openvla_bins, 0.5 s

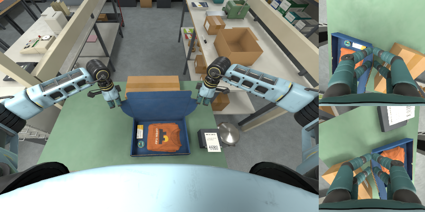R 225 -26 631, 0 54 84, -29 81 -52, 0, tips 18 -7 130, 19 7 130, -19 10 131, -19 -6 131. L -227 -12 624, 0 54 84, -34 -79 51, 0, tips 19 8 130, 19 -5 130, -19 -8 131, -19 8 131. Base. Head 0 60. Camera 803, 0 -50 -87

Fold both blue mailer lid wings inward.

122 140 120 128 162 181 0 128 128 128 128 128 128 128 128 128 128 128 128 135 139 120 128 94 76 0 128 128 128 128 128 128 128 128 128 128 128 128 128 128 128 128 128
